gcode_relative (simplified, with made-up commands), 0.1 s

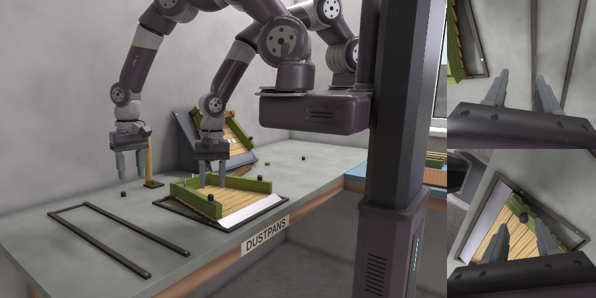R 282 193 111, 0 0 -100, 70 71 1, 44. L 453 345 140, 1 -1 -100, 24 97 0, 44. Base. Camera -307 820 388, 64 -74 -20, -75 -66 0

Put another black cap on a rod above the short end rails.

T1 G91 G1 X-2.1 Y-6.3 Z1.4
